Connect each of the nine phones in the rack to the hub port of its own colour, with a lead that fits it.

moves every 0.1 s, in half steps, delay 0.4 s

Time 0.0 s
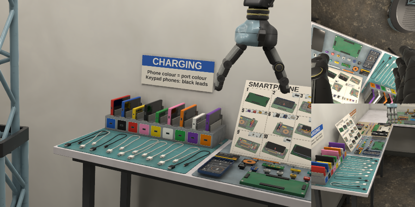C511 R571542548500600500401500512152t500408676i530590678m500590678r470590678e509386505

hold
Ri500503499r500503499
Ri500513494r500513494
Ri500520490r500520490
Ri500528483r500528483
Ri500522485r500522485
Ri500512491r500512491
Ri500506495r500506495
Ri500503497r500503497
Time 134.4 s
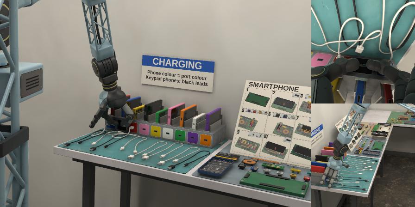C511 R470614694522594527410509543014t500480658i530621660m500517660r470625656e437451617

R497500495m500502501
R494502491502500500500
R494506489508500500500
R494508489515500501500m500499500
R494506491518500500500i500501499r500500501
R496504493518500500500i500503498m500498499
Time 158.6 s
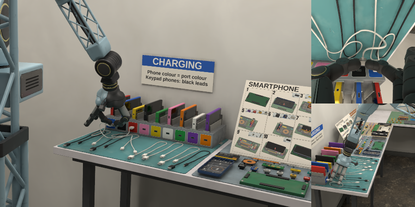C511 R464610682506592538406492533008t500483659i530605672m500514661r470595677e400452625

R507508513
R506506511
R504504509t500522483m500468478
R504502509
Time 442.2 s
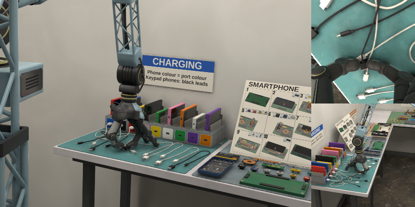C511 R480621637496600495578506562011t500482657i530625657m500517661r470625657e466446597

Rt500502500i500492506m500495498r500492506
Rm500494497r500492506
Rt500503499i500492506m500493497r500492506
R497502496
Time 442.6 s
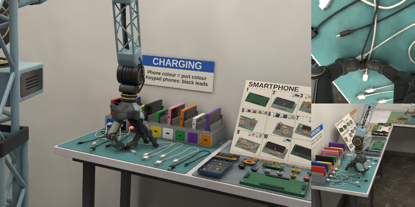C511 R480621637497600496579505562010t500482657i530622659m500515660r470622660e466446597

hold
R497500496t500504498i500492506m500492496r500492506
R497498496
R498496498i500492506r500492505
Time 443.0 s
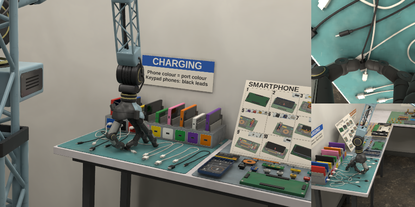C511 R480620637498600496579504562009t500482657i530619661m500514660r470618662e465446598

R498498498i500492505r500492505
R498498498i500492505r500492505
Ri500492505r500492505
Ri500492505r500492505
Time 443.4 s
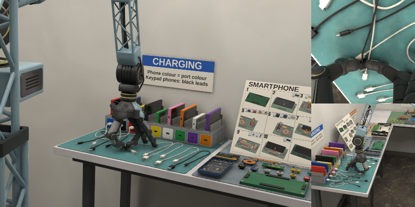C511 R480620637498600496579504562009t500482657i530615665m500514660r470614666e465445597

Ri500492505r500492505
hold
Ri500492505r500492505
hold
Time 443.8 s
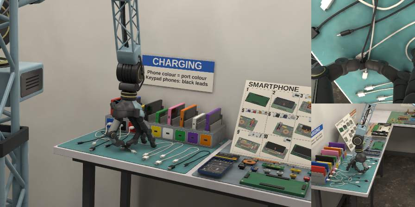C511 R480619637498600496579504562009t500482657i530610668m500514660r470608669e465444597

R495500495498500500500i500492505r500492504
R493498495497500496500
R492496500498502492500i500493504r500494503
R493494504502504489500r500494503
R491494506503502487500
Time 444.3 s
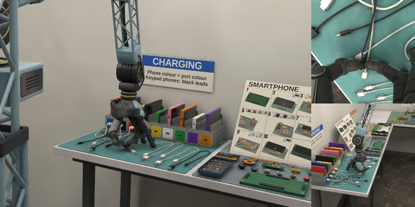C511 R481619637498600497579504562009t500482657i530607670m500514660r470606671e465444597

R489496506503502487500i500497501r500496502
R486498509501502487500
R488500511502502489500
R488502509502502489500i500497501
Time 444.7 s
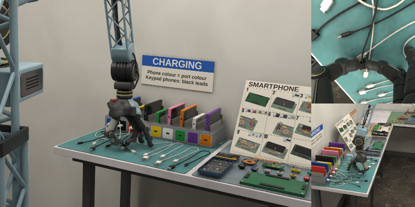C511 R479617638505600498580497560009t500482657i530600674m500514660r470598675e457442601

R488502509502502489500
R486502511502500489500
R489502508502500491500
R500504498
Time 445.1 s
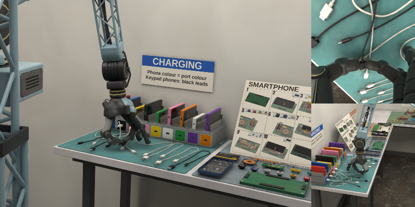C511 R477617640514599500580489559009t500482657i530597675m500514660r470595676e442441609

R506504491
R510506488
R506508491
R503508495
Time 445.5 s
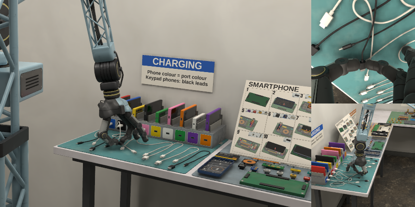C511 R475618641520598501580484558009t500482657i530595676m500514660r470595676e433442613

R502506498
hold
hold
Rt500504499i500501500r500501499
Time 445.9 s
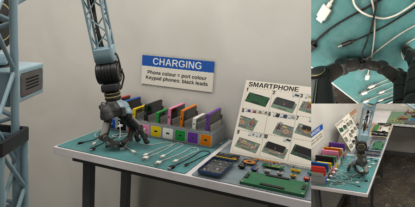C511 R476619639520598501580484558009t500482657i530595676m500514660r470595676e434443613

Rt500502500i500510495m500496498r500510495
R500504500t500498501i500520489m500502500r500519489
Rt500496501i500521487m500505500r500521487
Ri500518488m500506500r500518488
Rt500497501i500513490m500505501r500514489
